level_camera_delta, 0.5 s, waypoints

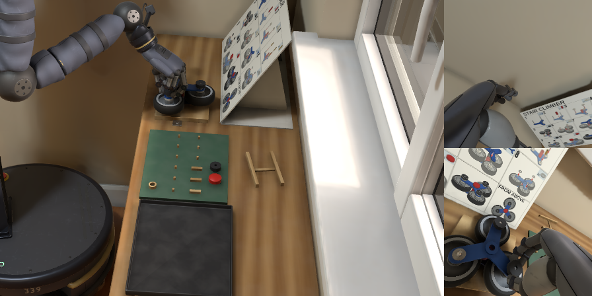R -59 979 1438, 0 100 0, 96 0 -27, 18, tips 14 29 124, 24 62 125, 6 62 125, -10 42 56, -22 42 51. L 101 502 1655, 0 100 0, -97 0 -24, 96, tips 15 12 123, 21 -106 124, 4 -106 125, -13 -107 122, -28 -104 102. Camera 1815, 5 63 78, 100 -8 0

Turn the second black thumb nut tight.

R500500502500500500509t500495500i500505500m500505500r500499500l500500500 L500500501
